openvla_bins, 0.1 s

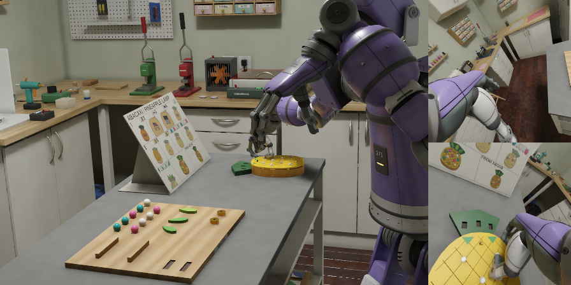R 175 61 2346, 17 97 15, -71 2 70, 21, tips 16 22 107, 17 70 108, 6 45 63, -11 43 56. L 129 -19 1160, 4 97 26, 93 -13 35, 96, tips 15 12 123, 21 -106 124, 4 -106 125, -13 -107 122. Base. Camera 1569, -4 -96 -26

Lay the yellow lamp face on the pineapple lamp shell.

128 128 128 128 128 128 16 128 128 128 128 128 128 128 128 128 128 128 128 128 128 128 128 128 128 255 128 128 128 128 128 128 128 128 128 128 128 128 128 128 128
